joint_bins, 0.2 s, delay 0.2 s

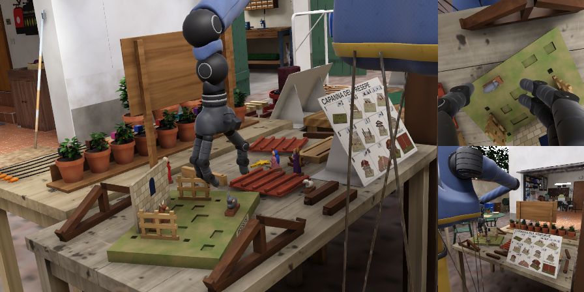R joints 84 -14 -116 103 -67 -12 116, 436 283 158, 2 1 -100, 1 100 1, 79, tips 0 -77 176, 15 25 178, -15 24 178. Torso joints 911. Base. Camera -525 957 554, 79 -56 -26, -60 -80 -9

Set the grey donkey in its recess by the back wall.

132 130 123 130 133 131 87 132 128 128 128 128 128 128 128 128 128 128 128 128 128
